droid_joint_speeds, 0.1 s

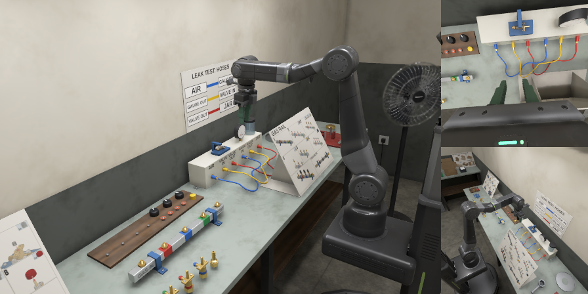R joints -6 24 63 0 87 6, 578 -10 307, 9 0 -100, 0 -100 0, 34. Torso joints 390. Base. Camera -152 1134 742, 56 -74 -38, -81 -59 -5

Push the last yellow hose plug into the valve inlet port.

[-0.04, 0.01, 0.00, -0.06, 0.04, 0.04, 0.69, 0.000, 0.000, 0.000, 0.00]
